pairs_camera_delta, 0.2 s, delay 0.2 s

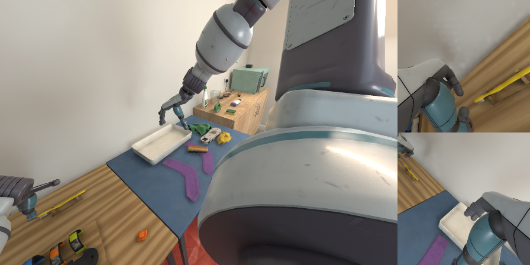R -131 -43 691, 0 83 56, -93 -20 30, 119, tips 21 -14 152, 30 130 154, 6 130 155. L -702 333 554, -17 91 37, 82 34 -46, 14, tips 24 -33 133, 26 -82 135, 8 -54 94. Base. Head -69 34. Camera 678, 0 -83 -56

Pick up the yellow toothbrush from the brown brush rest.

R: position x=+0 y=+0 z=+0 rotation rx=+0.0 ry=+0.0 rz=+0.0 thumb thumb_x=+0 thumb_y=+0 thumb_z=+0 | L: position x=-2 y=+10 z=+9 rotation rx=+0.0 ry=+0.1 rz=+0.7 grip=-4 thumb thumb_x=+0 thumb_y=-4 thumb_z=+0 index index_x=+0 index_y=+2 index_z=+0 middle middle_x=+0 middle_y=+0 middle_z=+0
